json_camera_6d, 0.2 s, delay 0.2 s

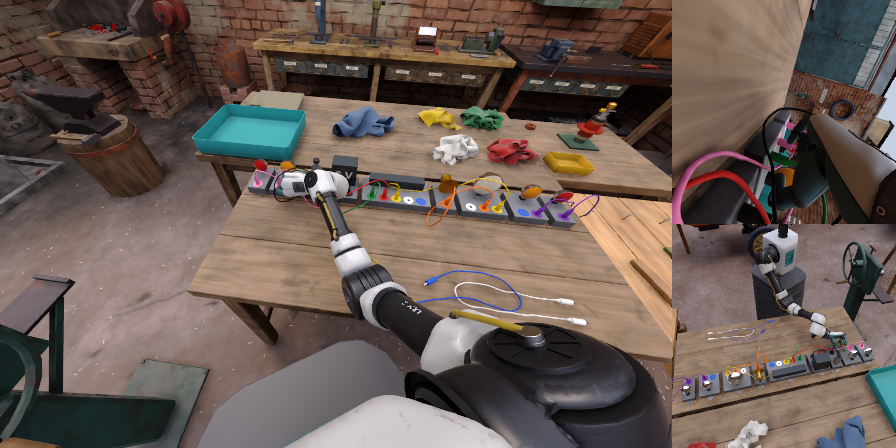R -160 -143 807, -28 -36 89, -95 23 -20, 28, tips 16 17 107, 16 78 107, 6 43 72, -10 40 65, -21 40 58. Base. Camera 1390, 3 -63 -78
{"arm": {"position": [-0.160, -0.143, 0.807], "rotation": [0.135, 0.901, 0.412, -0.951, 0.235, -0.202], "gripper": 0.028, "thumb": [0.016, 0.017, 0.107], "index": [0.016, 0.078, 0.107], "middle": [0.006, 0.043, 0.072], "ring": [-0.010, 0.040, 0.065], "little": [-0.021, 0.040, 0.058]}, "base": [0.000, 0.000, 0.000]}

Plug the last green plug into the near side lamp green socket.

{"arm": {"position": [-0.152, -0.136, 0.778], "rotation": [0.135, 0.900, 0.414, -0.951, 0.235, -0.202], "gripper": 0.028, "thumb": [0.016, 0.016, 0.106], "index": [0.016, 0.077, 0.107], "middle": [0.007, 0.043, 0.075], "ring": [-0.010, 0.040, 0.066], "little": [-0.021, 0.039, 0.059]}, "base": [0.000, 0.000, 0.000]}
